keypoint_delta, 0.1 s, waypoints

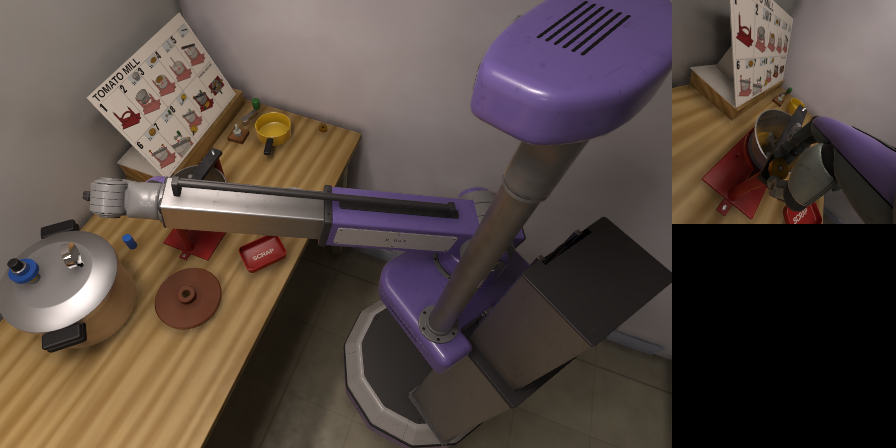R -404 864 607, 1 100 3, 31 -4 95, 25, tips 16 27 122, 25 65 123, 6 68 123, -9 28 65, -17 31 56. Base. Camera 1069, 1 84 54, 100 -2 0

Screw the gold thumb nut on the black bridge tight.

R501501500499499495501499504t499499500i500502500m500503500r500500499l500500501 B500500500
